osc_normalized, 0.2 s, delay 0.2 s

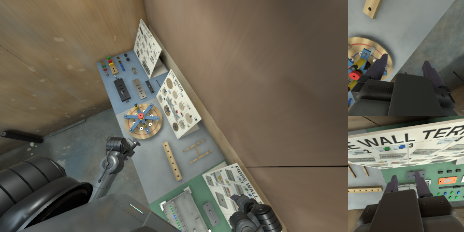R 220 -324 227, 0 0 -100, -50 -87 0, 46. L 170 289 197, 0 0 -100, -98 19 0, 94. Base. Head 29 68. Camera 210 28 969, 33 18 -93, 48 -88 0

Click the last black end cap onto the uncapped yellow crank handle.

done
